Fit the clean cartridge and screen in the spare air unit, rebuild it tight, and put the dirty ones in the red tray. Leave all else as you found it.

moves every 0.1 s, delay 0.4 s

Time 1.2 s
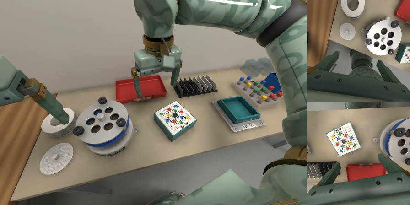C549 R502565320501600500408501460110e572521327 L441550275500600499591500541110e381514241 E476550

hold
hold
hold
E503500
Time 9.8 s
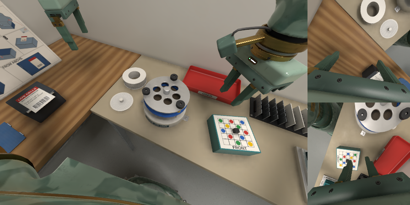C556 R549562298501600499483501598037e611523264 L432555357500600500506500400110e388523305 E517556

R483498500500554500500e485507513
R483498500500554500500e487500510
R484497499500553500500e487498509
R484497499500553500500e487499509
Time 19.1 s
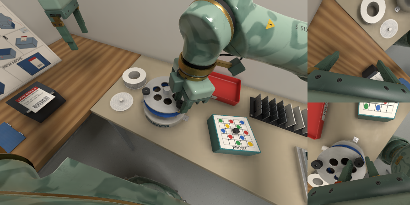C556 R520574299499600500523500403037e589533282 L432555357500600500506500400110e388523304 E517556

R500500500501443500500
R500499500501438500500
R500499500501437500500
R500499500501439500500
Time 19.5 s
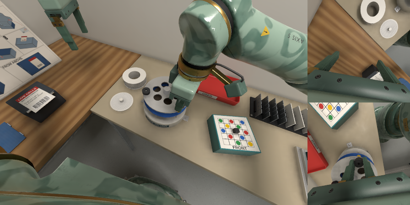C556 R520574299500600500453500412024e587538283 L432555357500600500506500400110e388523305 E517556

R500499500501439500500
R500499500501440501500
R500499500501439501500
R500499500501439501500e501490498
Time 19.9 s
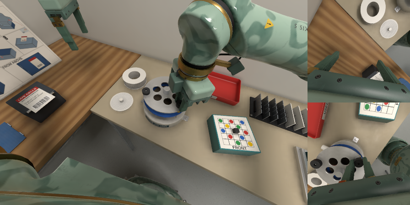C556 R520574299500600500537500407024e589531282 L432555357500600500506500400110e388523304 E517556

R500499499501439501500
R500499499501439501500
R500499499501439501500
R500499499500440501500
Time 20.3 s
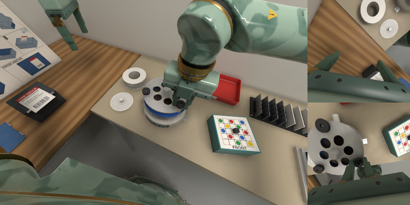C556 R520574299500600499595499470024e589524281 L432555357500600500506500400110e388523305 E517556

R501499500500439500500
R501499500501439500500
R501499500501439500500
R501499500500440500500
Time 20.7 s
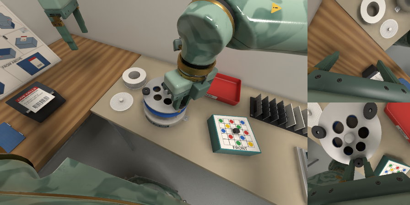C556 R520574299500600500583500556024e589519280 L432555357500600500506500400110e388523304 E517556

R501499500501439500500
R501499500501440501500
R501499500501440500500
R500499500501439500500
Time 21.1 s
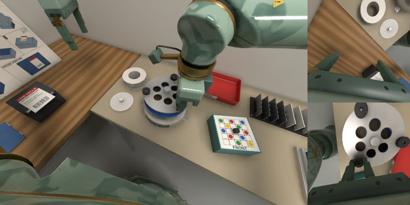C556 R520574299500600500519500598024e589514278 L432555357500600500506500400110e388523304 E517556

R500499500501439500500
R500499501501439501500
R500499501501439501500
R500499501501443501500
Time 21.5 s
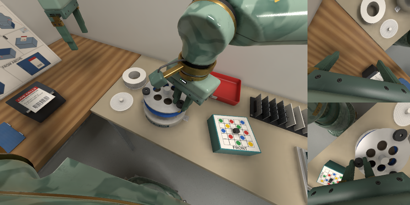C556 R520574298500600500428500569024e588510277 L432555357500600500506500400110e388523304 E517556

R500499501501465501500
R500499501501487501500
hold
R500499501500500500500
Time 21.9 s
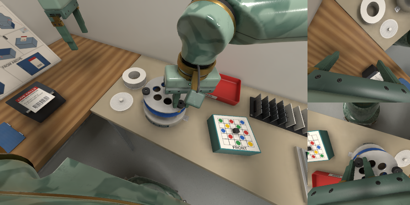C556 R520574299500600500401500486024e587507277 L432555357500600500506500400110e388523305 E517556

hold
hold
R500500500500500500500
hold
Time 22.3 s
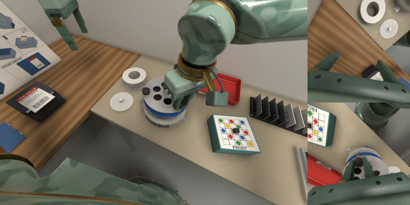C556 R520574299500600500411500455024e587507276 L432555357500600500506500400110e388523305 E517556

hold
hold
R500500500500500500500
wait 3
R500500500500505500513
R500499500500526501500
R500499500500548501500
R500499501500559500500
R500499501500561500500
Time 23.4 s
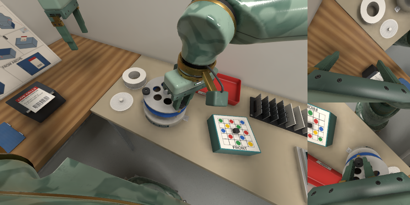C556 R520574298501600500411500455024e587507276 L432555357500600500506500400110e388523305 E517556

R500500499499560500500
R500500499499560500500
R500499499500561500500
R500499499500561500500
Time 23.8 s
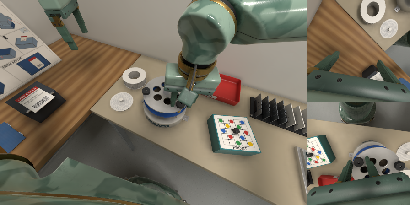C556 R520574299500600500403500523037e588508277 L432555357500600500506500400110e388523304 E517556

R500500499500561500500e502511503
R500500499500561500500
R500500499500561500500
R500499500500560500500
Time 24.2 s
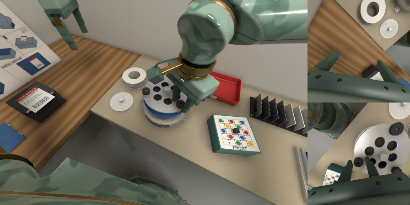C556 R520574299500600500456500590037e588510277 L432555357500600500506500400110e388523304 E517556

R500500499500561500500
R500500499500561500500
R500500499499561500500
R500499500499560500500
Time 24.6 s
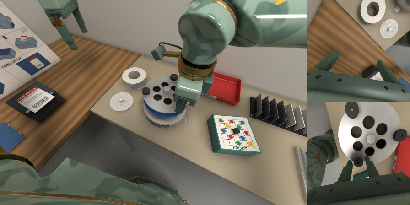C556 R520574299500600500533500594037e589514278 L432555356500600500506500400110e388523304 E517556

R500499500500561500500e501515503
R500500499500560500500
R500500499499561500500
R500500499499561499500
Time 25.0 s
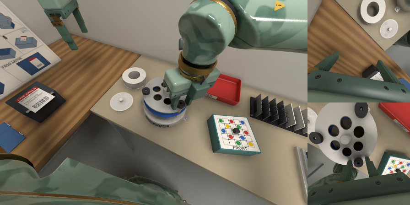C556 R520574299500600500594500534037e589518279 L432555356500600500506500400110e388523304 E517556

R500500499499560499500
R500500499500561500500
R500499500500560500500
R500499500499561500500e497518503
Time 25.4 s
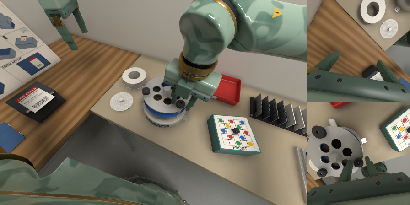C556 R520574299499600500585501447037e590524280 L432555357500600500506500400110e388523304 E517556

R500500499499561500500
R500500499500553500472
R500500499500510499500
R500500499500466500500
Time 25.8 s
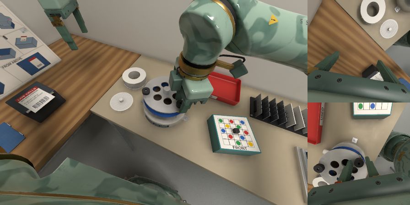C556 R520573299500600500501500400037e589530281 L432555356500600500506500400110e388523304 E517556

R500499501500444500500
R500499500501439500500
R500499500501438500500
R500499500501439500500
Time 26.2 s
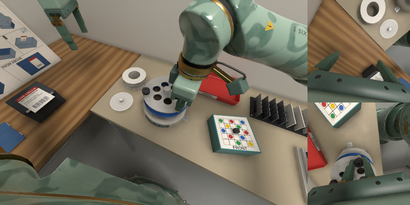C556 R520574298500600500461500408025e588535282 L432555356500600500506500400110e388523305 E517556

R500499500501440500500
R500499499501440500500
R500499499501439501500
R500499499501439501500
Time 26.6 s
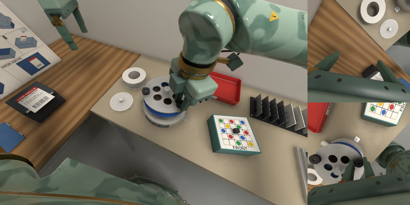C556 R520573299500600499547499412025e589528281 L432555356500600500506500400110e388523304 E517556

R500499499501439501500
R500499499501439501500
R500499499501440501500
R500499499501440501500
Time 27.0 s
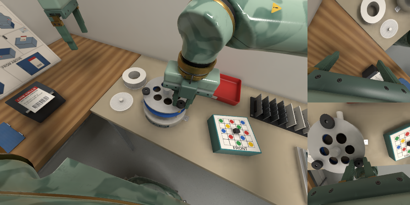C556 R520573299501600499598499481025e589521280 L432555356500600500506500400110e388523304 E517556

R501499499500439501500
R501499499500439501500
R501499499500439501500
R501499500500440500500
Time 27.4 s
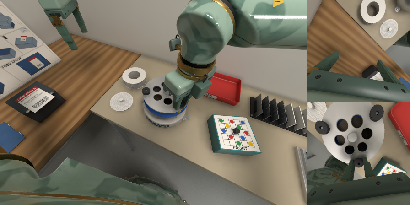C556 R520573299501600500583500556025e589516279 L432555356500600500506500400110e388523304 E517556

R501499500501440500500
R501499500501439500500
R501499500501439500500
R501499501501439500500
